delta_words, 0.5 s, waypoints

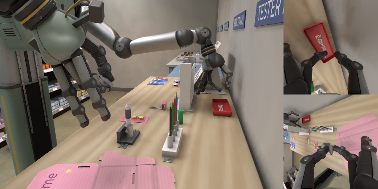R -72 81 389, 51 76 41, -13 54 -83, 6, tips 0 -12 144, 23 85 143, 0 12 146, -23 87 141. L 333 218 845, 33 90 -27, 69 -43 -58, 17, tips 0 19 145, 23 -102 130, 0 -16 147, -23 -102 130. Camera 1134, -1 27 96, 100 3 0

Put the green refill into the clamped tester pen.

R right 0 close 6t500520490i500500500m500472484r500500500 L left 76 up 84 near 170 tipaway 13 cw 20 tipright 17 close 1t500500500i500500500m500500500r500500500
